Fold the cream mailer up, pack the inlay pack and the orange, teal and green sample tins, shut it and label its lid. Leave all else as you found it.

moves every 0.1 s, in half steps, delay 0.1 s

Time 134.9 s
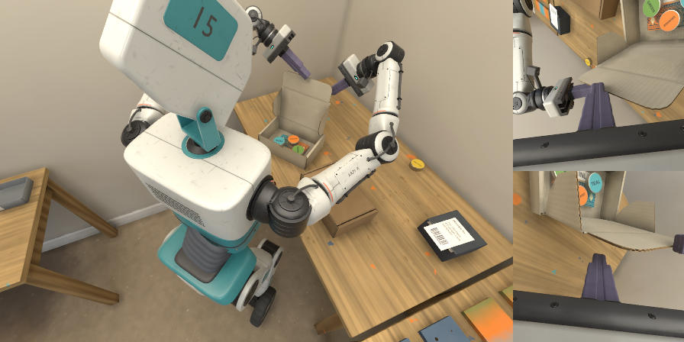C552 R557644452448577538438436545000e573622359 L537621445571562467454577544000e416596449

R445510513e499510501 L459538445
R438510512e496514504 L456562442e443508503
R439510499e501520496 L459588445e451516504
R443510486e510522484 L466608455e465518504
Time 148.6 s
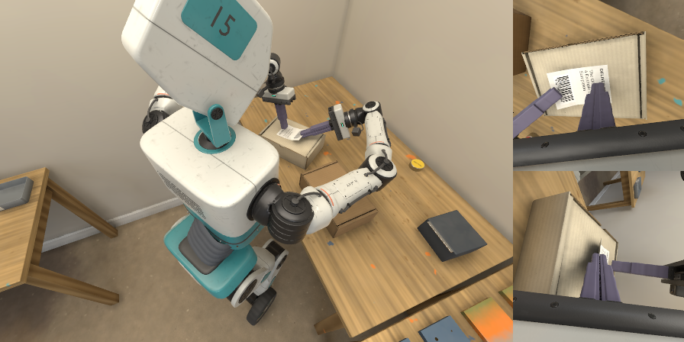C552 R535673428411544508459413529000e575637350 L519674440520597484422526558000e433590458

hold
L500510500
L500528500
L500532500
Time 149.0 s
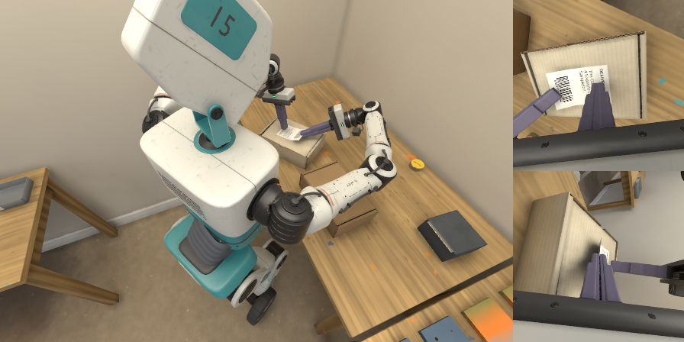C552 R535673428411544508459413529000e575637350 L519676440521597484423526558000e433592458

hold
L500510500500498500500
hold
hold
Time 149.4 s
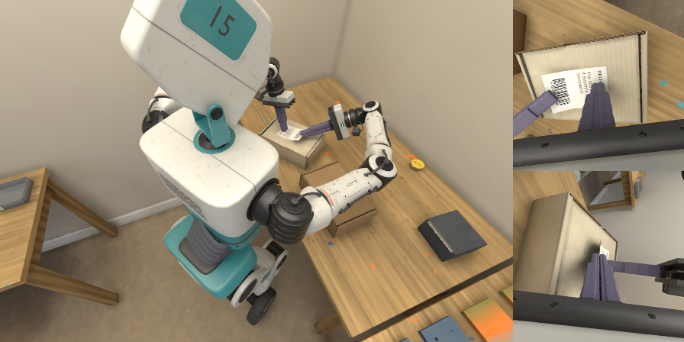C552 R535673428411545508459413529000e575637350 L519677440521597485422526557000e433592459

hold
L505500496
L515486489
R500500500499500502514 L530482479
L540494472
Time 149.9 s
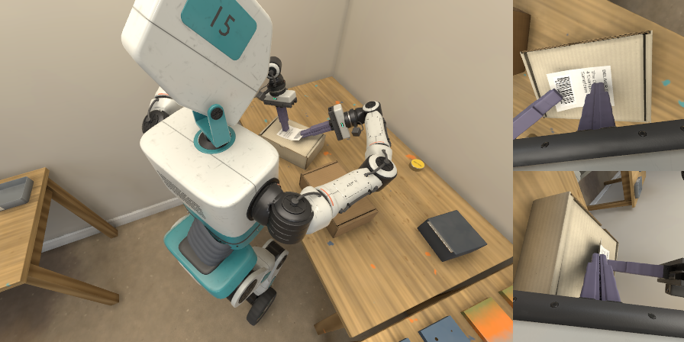C552 R535673428411545508459413529000e575637350 L522676438521597484422526557000e435591458

L533510475e538498488
L515520489
R514490488 L503516500
R540474465 L500510500
